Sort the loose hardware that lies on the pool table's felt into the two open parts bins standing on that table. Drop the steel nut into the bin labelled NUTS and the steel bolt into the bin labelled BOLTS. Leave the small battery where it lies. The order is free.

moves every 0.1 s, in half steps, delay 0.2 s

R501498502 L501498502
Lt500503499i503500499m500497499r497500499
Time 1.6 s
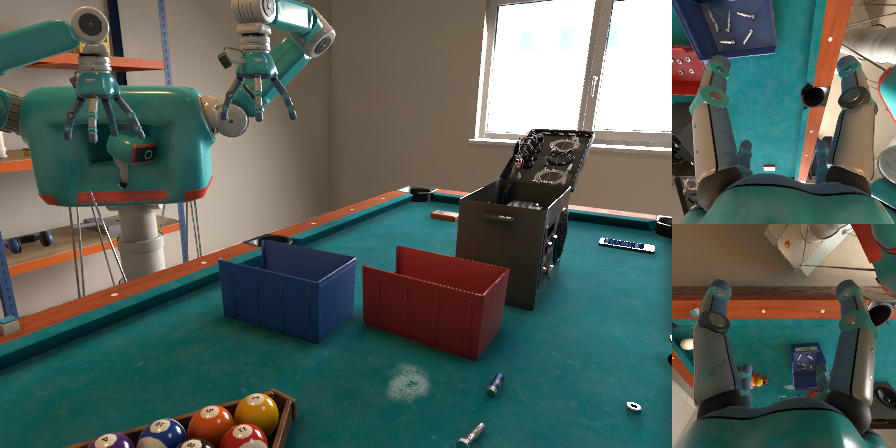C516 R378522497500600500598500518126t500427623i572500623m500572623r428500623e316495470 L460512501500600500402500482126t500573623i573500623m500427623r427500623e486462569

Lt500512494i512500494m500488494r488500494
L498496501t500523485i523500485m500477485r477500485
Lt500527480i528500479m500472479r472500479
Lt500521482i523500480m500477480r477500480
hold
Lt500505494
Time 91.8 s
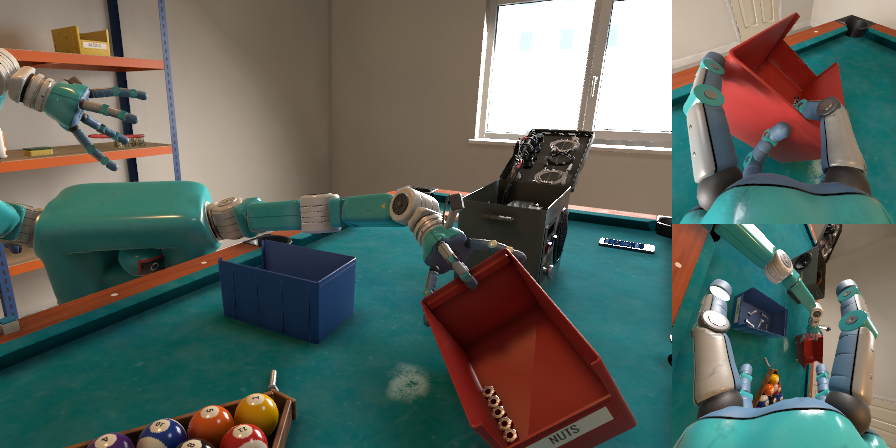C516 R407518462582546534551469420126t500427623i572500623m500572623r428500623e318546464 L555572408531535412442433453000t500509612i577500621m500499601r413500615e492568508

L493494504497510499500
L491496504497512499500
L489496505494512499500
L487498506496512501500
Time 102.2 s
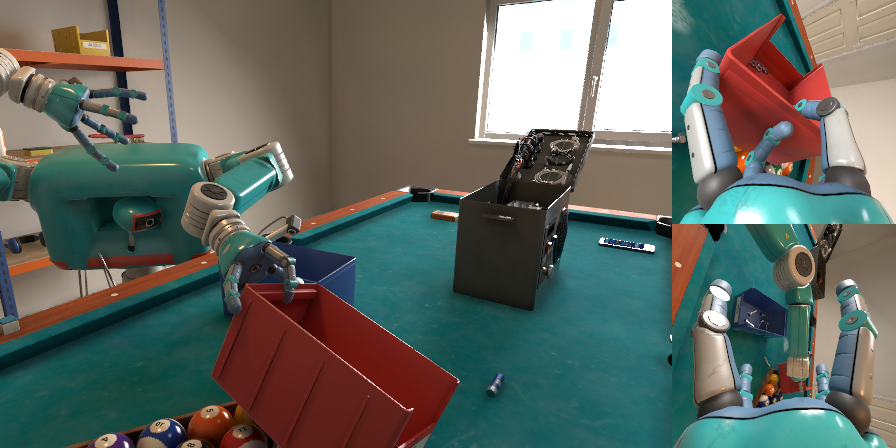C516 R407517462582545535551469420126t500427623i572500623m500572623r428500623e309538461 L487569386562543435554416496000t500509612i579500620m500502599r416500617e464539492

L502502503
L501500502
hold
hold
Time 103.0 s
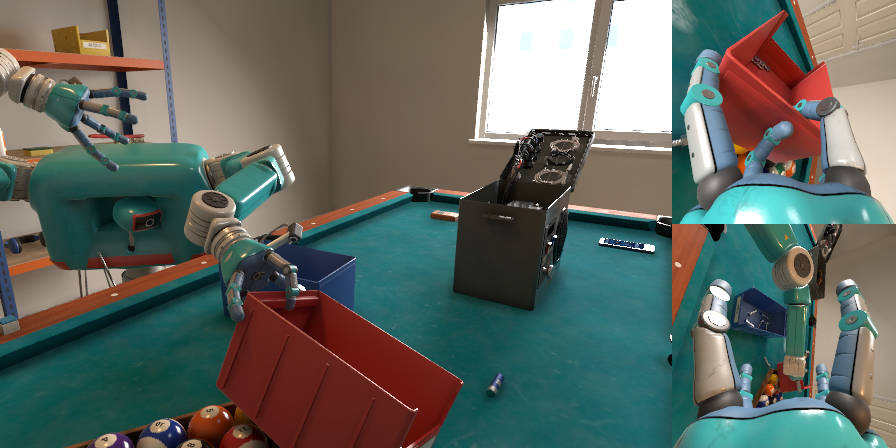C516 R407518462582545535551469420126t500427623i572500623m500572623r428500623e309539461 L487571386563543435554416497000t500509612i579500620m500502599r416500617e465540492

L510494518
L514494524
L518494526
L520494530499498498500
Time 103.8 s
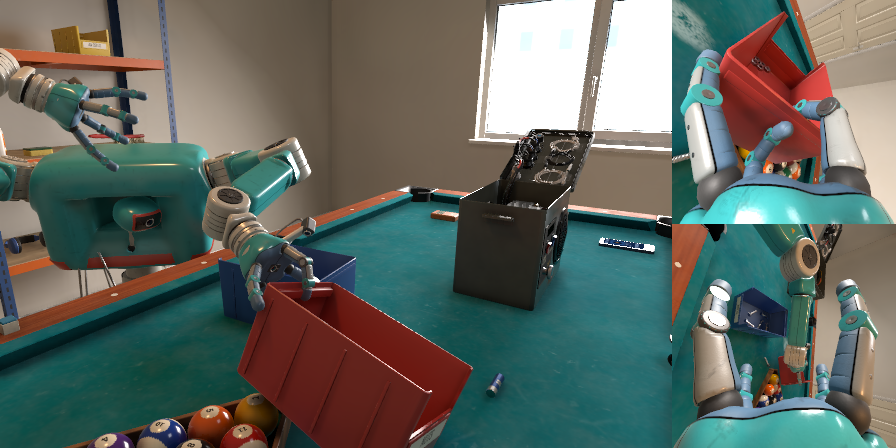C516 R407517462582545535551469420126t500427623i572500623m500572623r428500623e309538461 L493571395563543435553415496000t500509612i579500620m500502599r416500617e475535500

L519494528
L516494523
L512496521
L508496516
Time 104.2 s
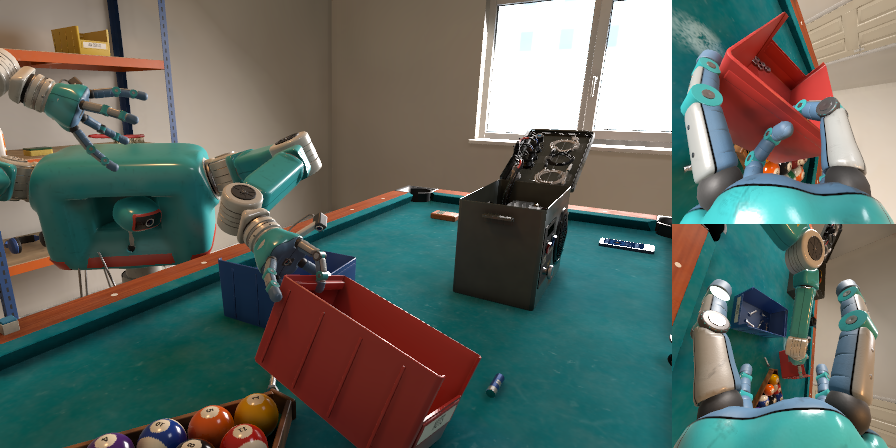C516 R407517462582545535551469420126t500427623i572500623m500572623r428500623e309539461 L497571401563543436554416496000t500509612i579500620m500502599r416500617e480534505

L505494511
L502494506
hold
hold
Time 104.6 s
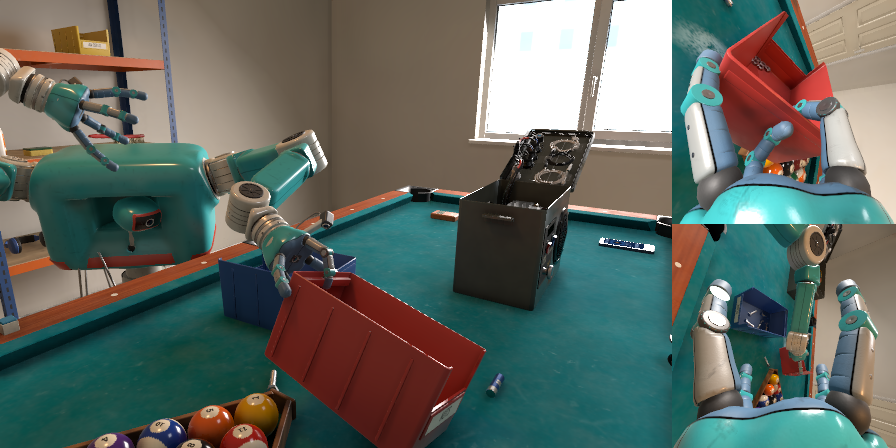C516 R407517462582545535551469420126t500427623i572500623m500572623r428500623e309539461 L499571403563543436554416496000t500509612i579500620m500502599r416500617e482534507

L504494507
L509494513
L513494520
L515496526
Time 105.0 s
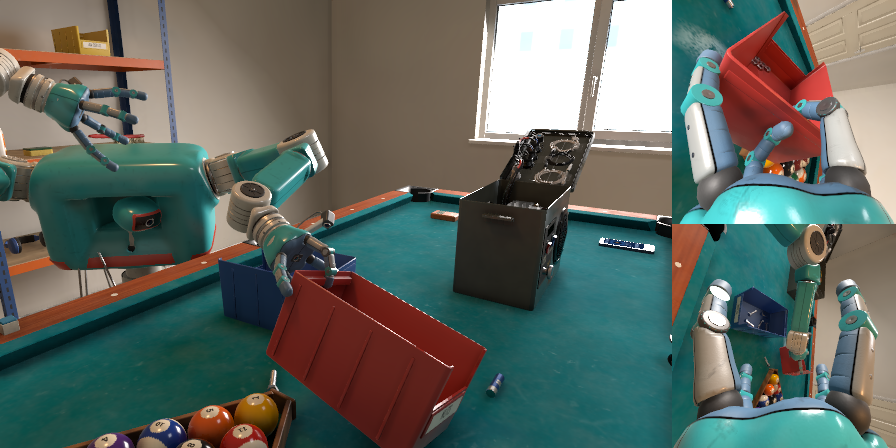C516 R407518462582545535551469420126t500427623i572500623m500572623r428500623e309539461 L500571404563543436554416496000t500509612i579500620m500502599r416500616e483533508

L519496531
L522494533
L525494536497498499500
L527494540
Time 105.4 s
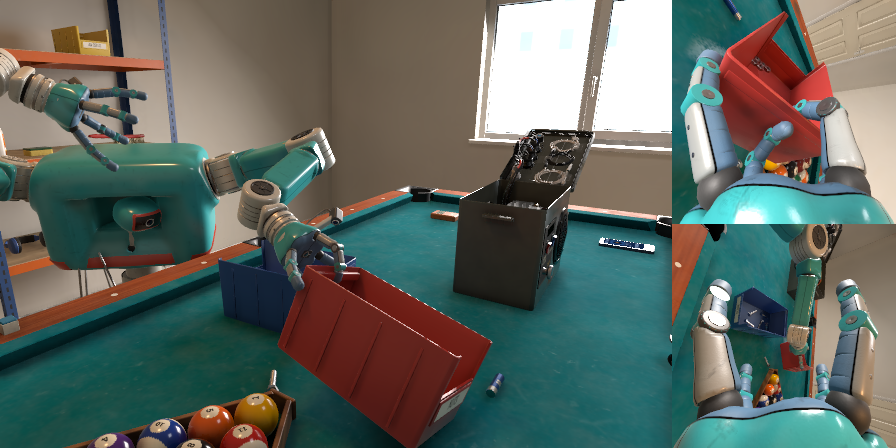C516 R407517462582545535551469420126t500427623i572500623m500572623r428500623e309538461 L504571410563543436554416496000t500509612i579500620m500502599r416500617e488532513

L530494540498498501500
L530492540
L527494540498500501500
L525494541
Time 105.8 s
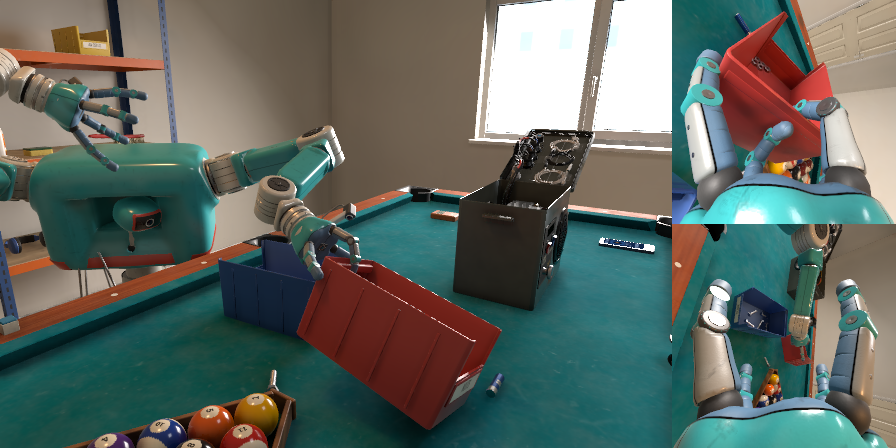C516 R407517462582545535551469420126t500427623i572500623m500572623r428500623e309539461 L511570419563543436555416497000t500509612i579500620m500502599r416500616e493532521

L527494540
L526494538
L526496538e513492537
L525496541
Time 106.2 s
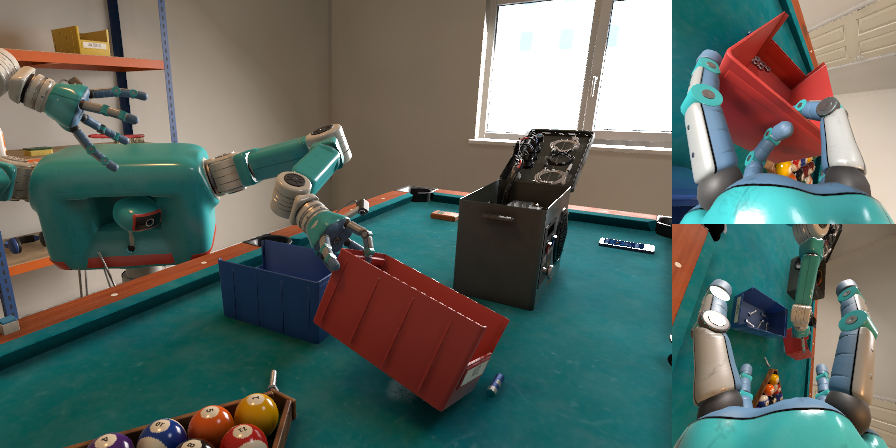C516 R407517462582545535551469420126t500427623i572500623m500572623r428500623e309539461 L516570426563543436555416497000t500509612i579500620m500502599r416500617e498531530

L525494541
L527494540
L526494538
L524494539
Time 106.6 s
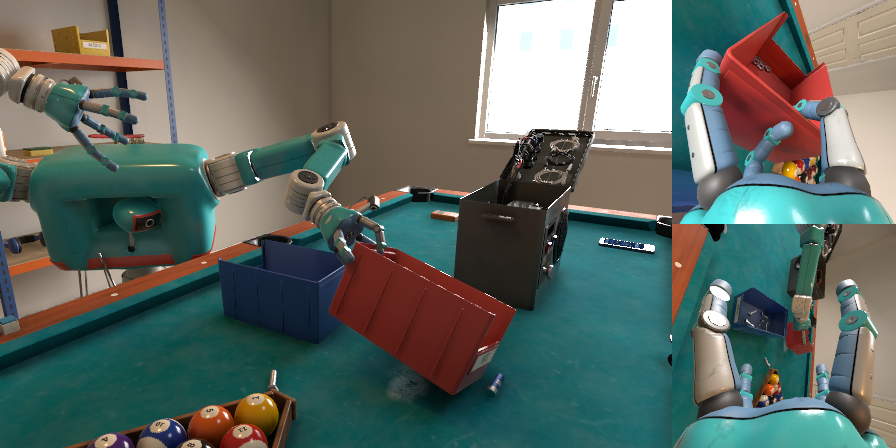C516 R407517462582545535551469420126t500427623i572500623m500572623r428500623e309539461 L522570435563543436555416497000t500509612i579500620m500502599r416500616e501530539

L522496536499496498500
L521496531499492498500
L519496528497490499500
L518496526497490499500
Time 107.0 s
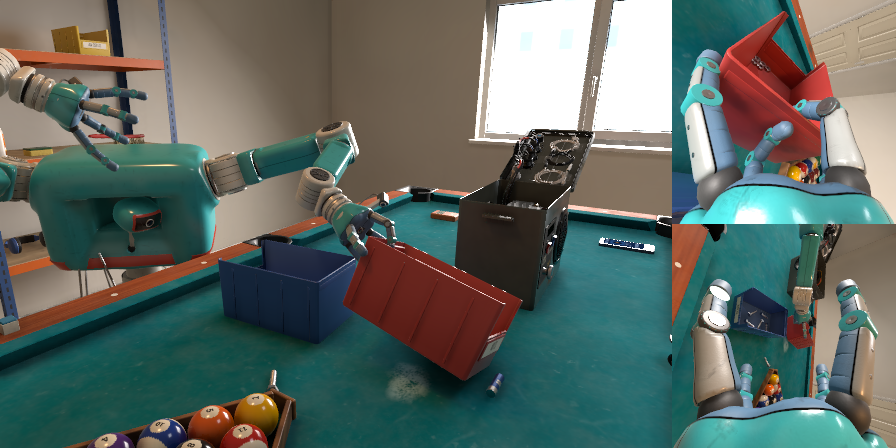C516 R407517462582545535551469420126t500427623i572500623m500572623r428500623e309539461 L527570442565543437555416499000t500509612i579500620m500502599r416500617e502531545

L514496524499488498500
L511498519498484497500
L508498516498484497500
L508498516499484498500
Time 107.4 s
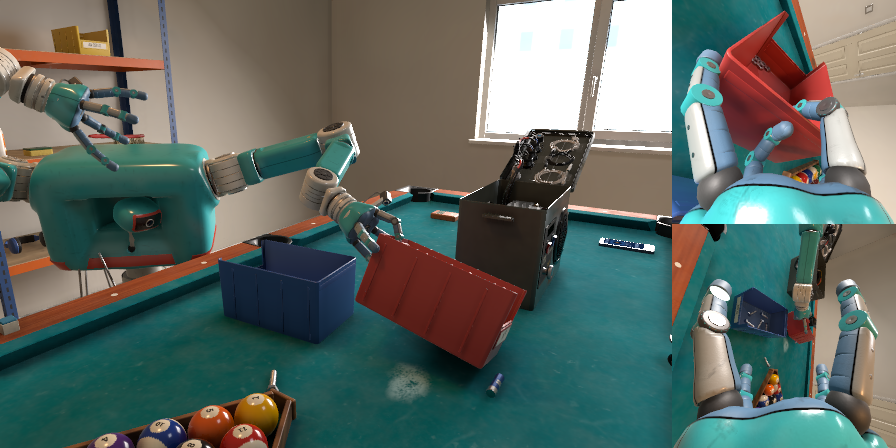C516 R407517462582545535551469420126t500427623i572500623m500572623r428500623e309539461 L530571447570542443554416504000t500509612i579500620m500502599r416500617e503531547

L507496514499484498500
L506496513498486497500
L505498514498488497500
L505498514499490498500
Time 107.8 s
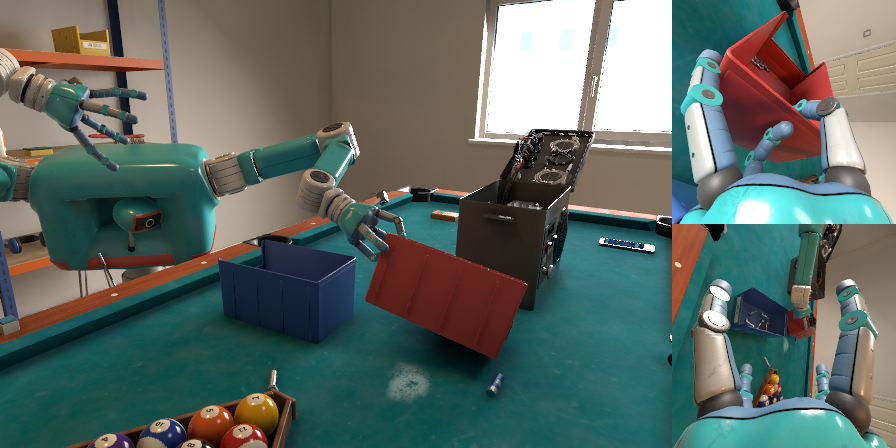C516 R407518462582545535551469420126t500427623i572500623m500572623r428500623e309539461 L532571450577541451552416511000t500509612i579500620m500502599r416500616e503531545

L503496512499492498500
L504494509499494498500
L502496506499494498500
L502496506
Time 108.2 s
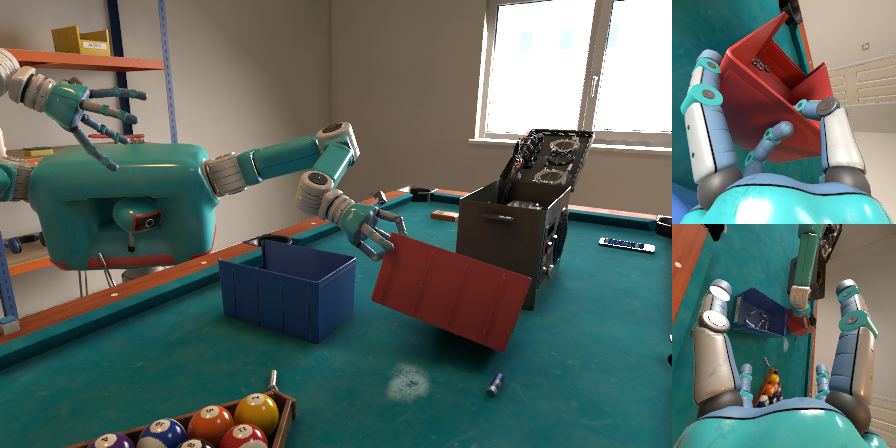C516 R407517462582545535551469420126t500427623i572500623m500572623r428500623e309539461 L533571452579541455552415514000t500509612i579500620m500502599r416500617e503531545

hold
hold
hold
L511494495503502498500
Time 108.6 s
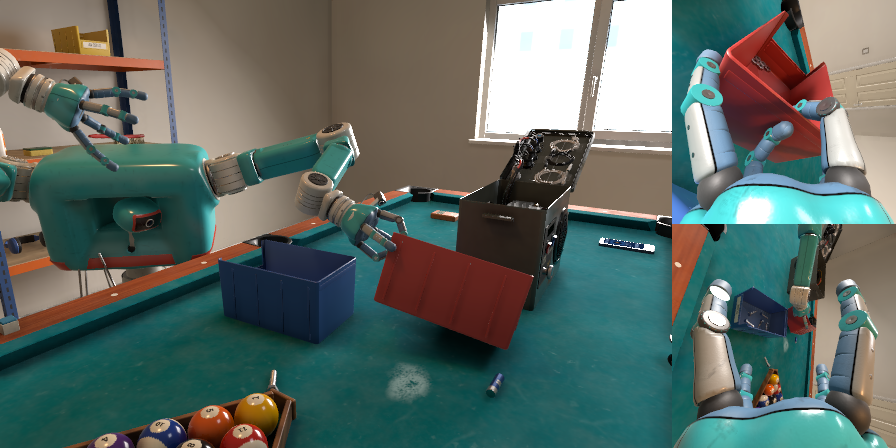C516 R407517462582545535551469420126t500427623i572500623m500572623r428500623e309539461 L534571453580541456551415515000t500509612i579500620m500502599r416500617e503532545

L524494486507504496500
L535496481507506496500e495494486
L541496479508506494500e495496482
L544494480508506494500
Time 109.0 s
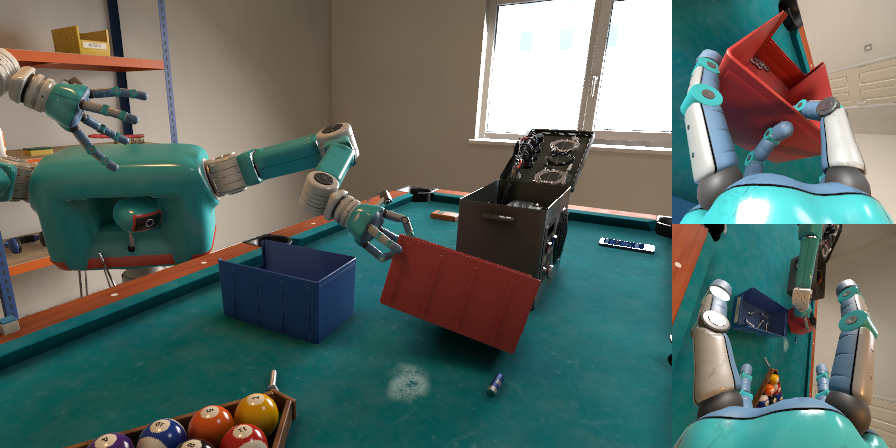C516 R407517462582545535551469420126t500427623i572500623m500572623r428500623e309539461 L538572450579542456550414509000t500509612i579500620m500502599r416500617e502531543

L544498480509508496500
L548498482510508493500
L550500488509508492500
L550504495507508493500
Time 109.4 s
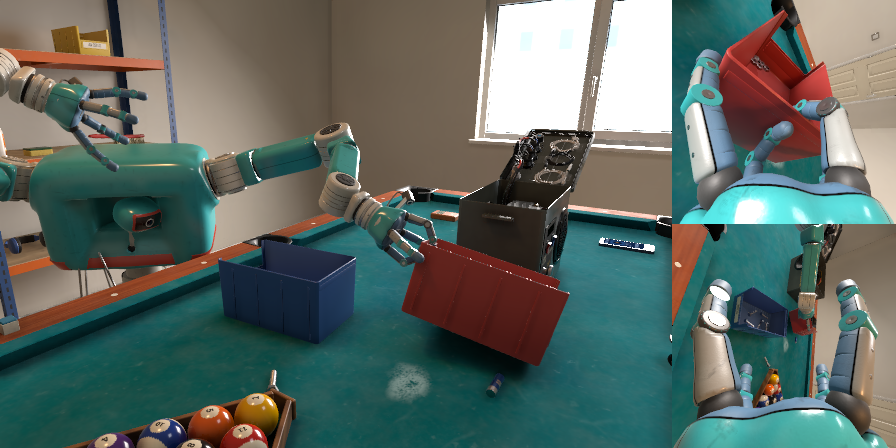C516 R407518462582545535551469420126t500427623i572500623m500572623r428500623e309539461 L549572445579543455548412499000t500509612i579500620m500502599r416500617e501532539

L551504497506508491500
L549504498508508490500
L551504497508510490500
L551504497508508490500
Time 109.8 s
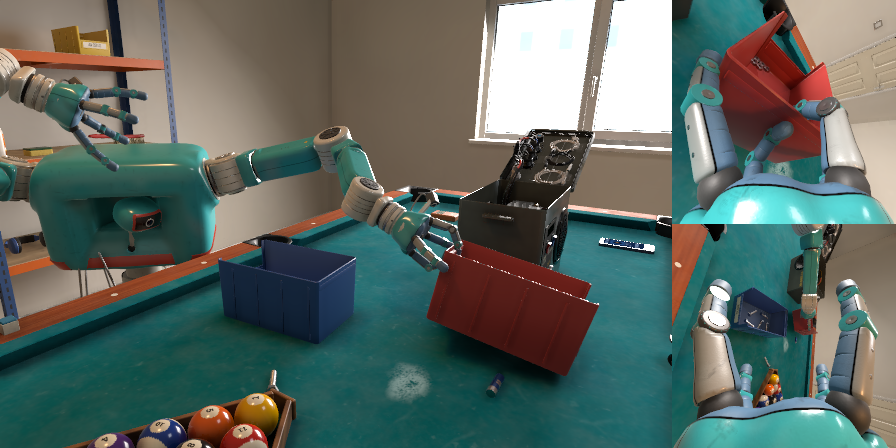C516 R407517462582545535551469420126t500427623i572500623m500572623r428500623e309539461 L560574444578542454543410491000t500509612i579500620m500502599r416500617e501534537

L551506497508508490500
L548508496505506489500
L549508498500504490500
L548510496500504490500
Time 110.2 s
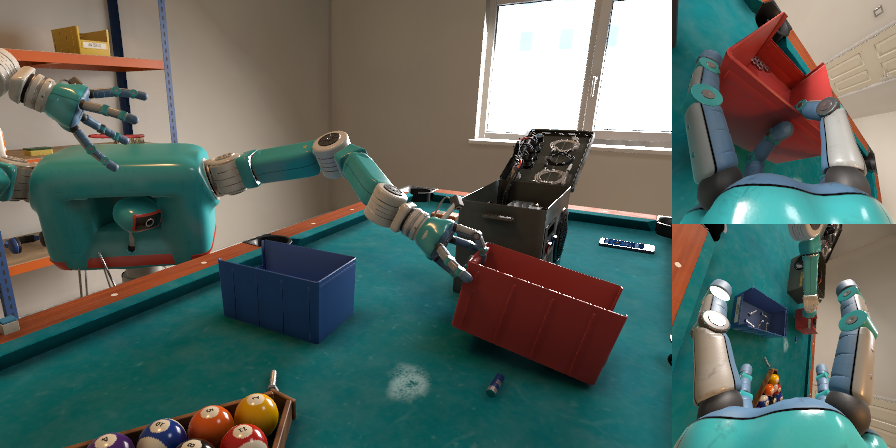C516 R407517462582545535551469420126t500427623i572500623m500572623r428500623e309539461 L571576443578540452536408483000t500509612i579500620m500502599r416500617e501538533

L548512496499504488500e489524466
L545518499498504487500e490530468
L539520500498504487500e491538472
L524522503497502488500e498540487
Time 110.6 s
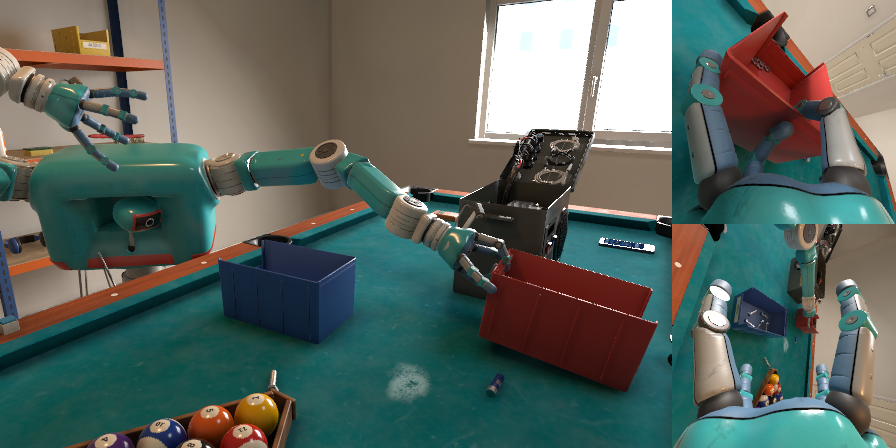C516 R407517462582545535551469420126t500427623i572500623m500572623r428500623e309539461 L581580441579534449528406481000t500509612i579500620m500502599r416500617e499543526

L508516504494500487500e503528501
L497512507493500490500t500491493i497500502m500499506
L495508503494500492500
L497502502498498497500
